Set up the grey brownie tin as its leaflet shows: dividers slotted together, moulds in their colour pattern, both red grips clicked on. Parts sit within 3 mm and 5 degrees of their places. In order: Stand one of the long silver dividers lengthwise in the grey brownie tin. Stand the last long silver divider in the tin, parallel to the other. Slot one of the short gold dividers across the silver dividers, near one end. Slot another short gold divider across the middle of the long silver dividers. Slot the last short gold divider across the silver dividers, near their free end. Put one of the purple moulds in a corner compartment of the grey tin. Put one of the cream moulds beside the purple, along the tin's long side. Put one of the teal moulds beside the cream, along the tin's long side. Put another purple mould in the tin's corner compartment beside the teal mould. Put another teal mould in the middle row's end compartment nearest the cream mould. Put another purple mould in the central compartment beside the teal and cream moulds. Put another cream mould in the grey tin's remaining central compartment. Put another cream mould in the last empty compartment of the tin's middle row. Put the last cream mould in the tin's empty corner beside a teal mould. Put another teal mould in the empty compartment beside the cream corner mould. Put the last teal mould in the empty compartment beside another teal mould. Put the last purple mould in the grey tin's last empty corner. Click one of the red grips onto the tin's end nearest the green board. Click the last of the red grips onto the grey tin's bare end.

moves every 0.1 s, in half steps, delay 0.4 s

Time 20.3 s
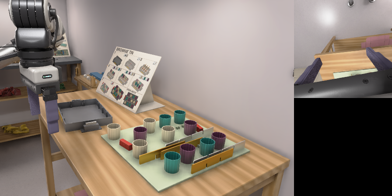C519 R444563378500600500437500578110e418525462

hold
B501498500
B504494499
B508488497
B512481495
B515475494
B518470493
B521466492
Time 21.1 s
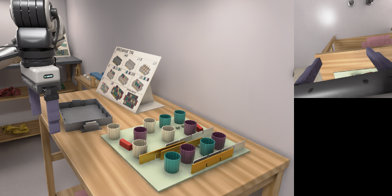C519 R447563377500600500437500578110e421525461

B524463491
B525460490
B526458489
B526457490
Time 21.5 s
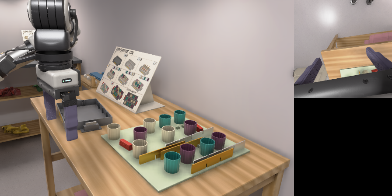C519 R460563369500600500439500579110e436525453

B526458490
B525460490
B524462490
B522464491
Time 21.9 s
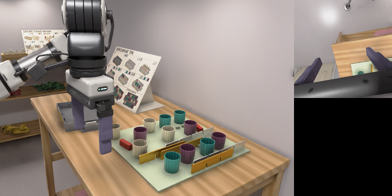C519 R479563357500600500441500581110e457525442

B520468493
B517473494
B513479495
B509485496
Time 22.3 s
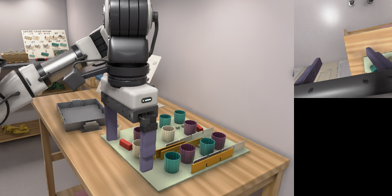C519 R497564346500600500444500583110e478525431

B506491498
hold
hold
hold
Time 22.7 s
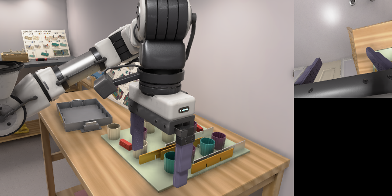C519 R507564339500600500445500583110e489525425

hold
hold
hold
hold
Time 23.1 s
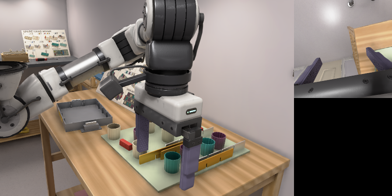C519 R508563339500600500445500584110e490525424

R506506519500500500496
R513512545500500500488
R521518574500498500500
R525522592500498500482
R528526601
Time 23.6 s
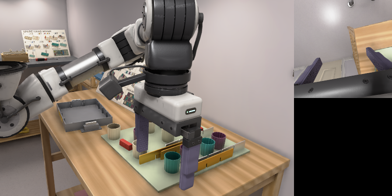C519 R508564339500600500445500584110e490525426

R529528603500498500492
R531528605
R531526605502498500491e441504562
R529526605e438496554
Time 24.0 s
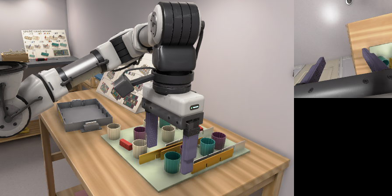C519 R513568355500600500444500583090e483531440

R529526603502498500492e446510549
R531526603500498500500
R531526605500498500491
R529528605e448498533
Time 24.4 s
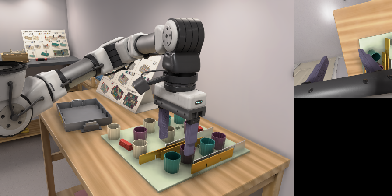C519 R519574377500600500443500582073e471535454

R529526605502498500492e451490526
R531526605e462506523
R531526603500498500492
R531528605
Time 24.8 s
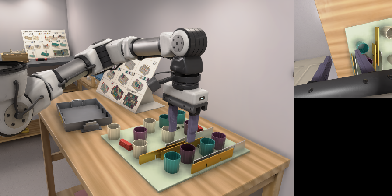C519 R525579399500600499442500582056e461539462

R529526603502498500491
R529526603
R531526603502498498492
R531526603
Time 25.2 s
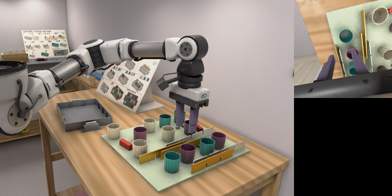C519 R532585422499600499441500581040e455542467

R528524597502498500497
R521518574
R514512547
R507506521
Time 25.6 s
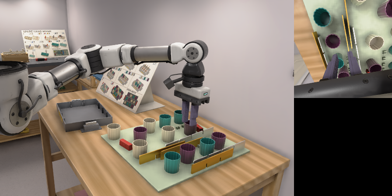C519 R538591444500600500440500580023e453546468

R503502508
hold
hold
R500518496
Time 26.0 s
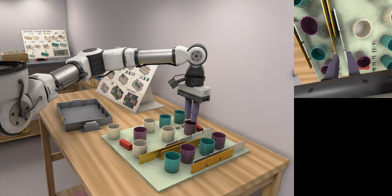C519 R542594458500600500440500580020e454547468

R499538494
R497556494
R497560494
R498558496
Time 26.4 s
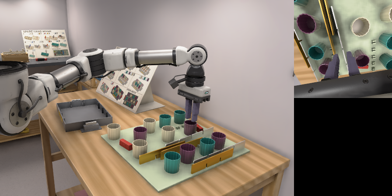C519 R542596458500600500440500580020e454548468

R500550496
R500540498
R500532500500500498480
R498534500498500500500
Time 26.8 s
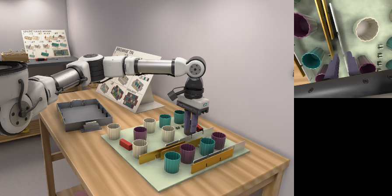C519 R542608457500600500439499580020e453554469

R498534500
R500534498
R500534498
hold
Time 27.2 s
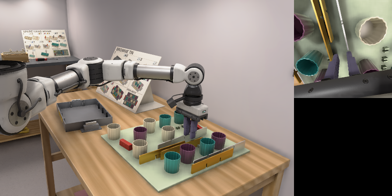C519 R542611457501600502439500580020e453555470

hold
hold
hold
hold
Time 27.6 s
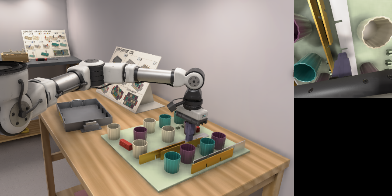C519 R542616457500600500439500580000e453558470

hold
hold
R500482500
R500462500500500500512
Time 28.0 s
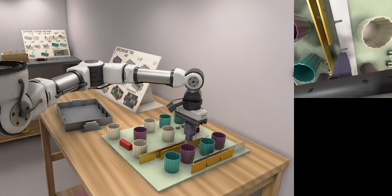C519 R542615457500600500439500580000e452558470

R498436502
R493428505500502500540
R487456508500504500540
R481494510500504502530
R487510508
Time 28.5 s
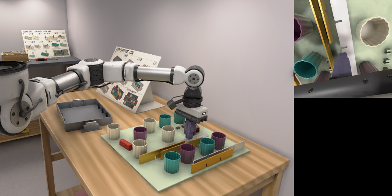C519 R542609457500600500439500580000e452554470

hold
hold
hold
R500518502
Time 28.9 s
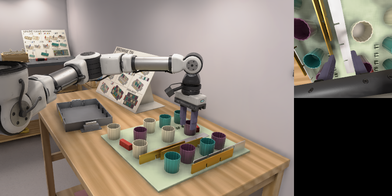C519 R539602459500600500441500581048e450551470

R500538502
R500550500
R500550498
R500544500
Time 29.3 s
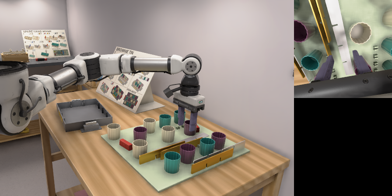C519 R539604459500600500441500581048e450552470

R498536500
R500520500
hold
hold
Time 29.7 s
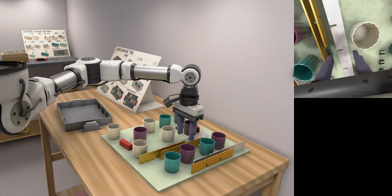C519 R539615459500600500441500581048e450557471

hold
R500502500
R500504500
R500506500
R500506500
R500508500
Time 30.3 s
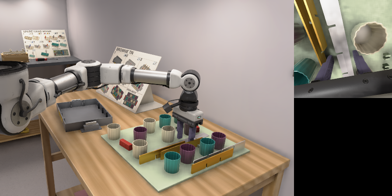C519 R539617459500600500441500581048e450558471

R500508500
R500506500
R500508500
hold
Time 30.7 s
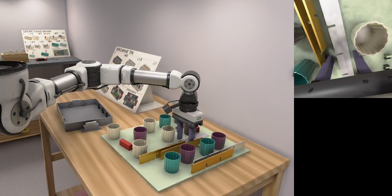C519 R539618459500600500441500581048e450559471

hold
R500506500
hold
R500506500500502500478
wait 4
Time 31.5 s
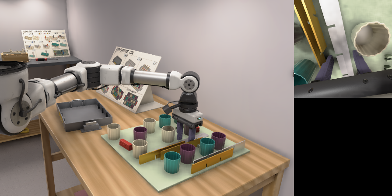C519 R539618459500600500441500581048e449559471

hold
R498506502
hold
hold
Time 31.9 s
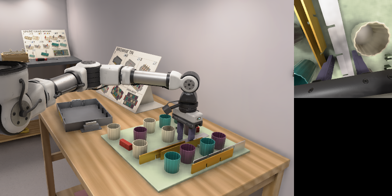C519 R539618458500600500442500581032e449559471

hold
R498486502
R498464502
R500440500
R500432500500498500500
R492430503500490500500
R479436509500482500500
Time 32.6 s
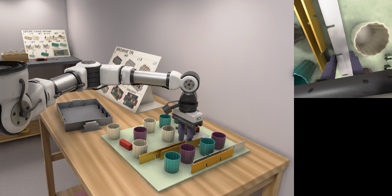C519 R538616459500600500442500581031e449557471

R466454516500472500500
R456476519500466500500
R452492520500462500500
R450498520500462500500
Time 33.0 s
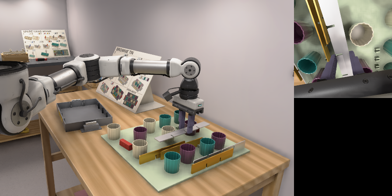C519 R537602459500600500438500579031e447550471

R450500520498460500500
R450500522498460500500
R452500522500462502500
R452500520500462502500
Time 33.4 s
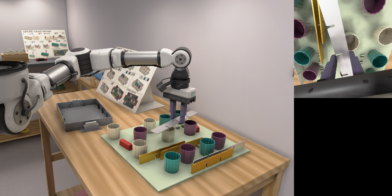C519 R528597463501600501420500561031e437547474

R450500520500462500500
R450500522500462500500
R452500522500462500500
R452500520498460500500
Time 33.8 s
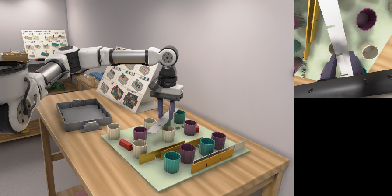C519 R517597468500600500406500535031e427547476

R452498520498460500500
R450498520500462500500
R452500522500462500500
R452500522500462500500
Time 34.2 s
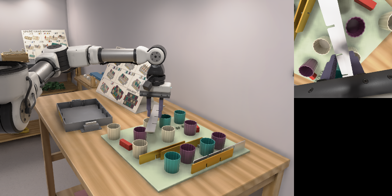C519 R507598472500600501400500507031e416546476

R452500522500462500500
R450498520500462502500
R450498520500460502500
R452500520500460500500
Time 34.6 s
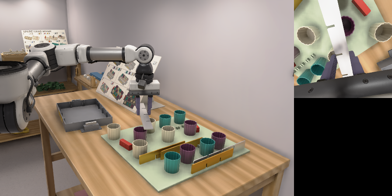C519 R497597477500600500402500478031e405545475

R452500520500462500500e454504489
R450500522500462500500
R450500522500462500500
R452500520500462500500
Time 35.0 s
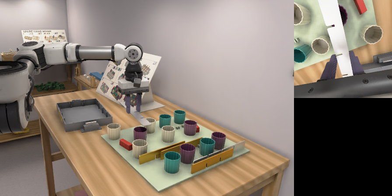C519 R486597481500600501413500451031e395543473

R452500520500462500500
R450500520500460500500
R450498522500460500500
R452498522500462500500
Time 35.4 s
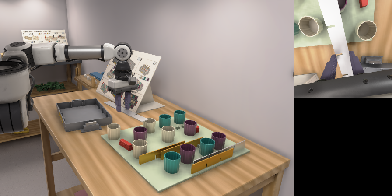C519 R476597486500600501430500429031e386544470

R452500522500462500500
R450500520500462500500
R450500520500462500500
R452500520500460500500
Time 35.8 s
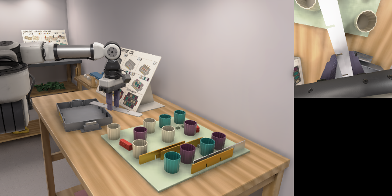C519 R465597490500600501454501411031e377543466

R452500522500460500500
R450500522500462500500
R450500522500462500500
R452500520500462500500
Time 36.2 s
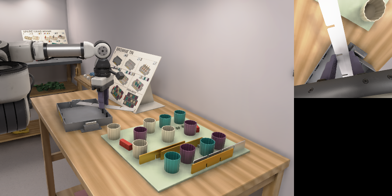C519 R455597494500600500480500402031e370542462

R452500520500462502500
R450502520500462502500
R452514520500462500500
R456528519500464500500
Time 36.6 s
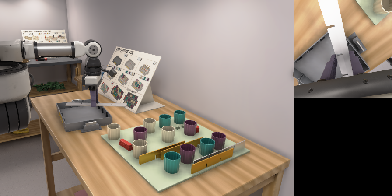C519 R445597499500600500509500400031e363541457

R471538514500476500500
R487538506500490500500
R496526500
hold
